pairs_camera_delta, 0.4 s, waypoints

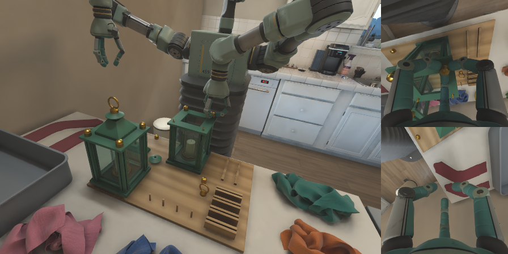R -322 -255 722, -9 86 50, -97 3 -23, 34, tips 0 -25 146, 22 13 146, -22 13 146. L 86 -43 733, -9 86 50, 99 12 -1, 16, tips 0 17 131, 14 -7 132, -14 -7 132. Base. Camera 530, 9 -86 -50

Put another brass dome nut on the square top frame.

R: position x=+0 y=+0 z=+0 rotation rx=+0.0 ry=+0.0 rz=+0.1 grip=+1 index index_x=+0 index_y=+1 index_z=+0 middle middle_x=+0 middle_y=+0 middle_z=+0 | L: position x=+0 y=+0 z=+0 rotation rx=+0.1 ry=-0.4 rz=-0.4 grip=+2 thumb thumb_x=+0 thumb_y=+2 thumb_z=+0 index index_x=+1 index_y=-1 index_z=+0 middle middle_x=-2 middle_y=-1 middle_z=+0 | base forward=+0 left=+0 turn_left=+0.0
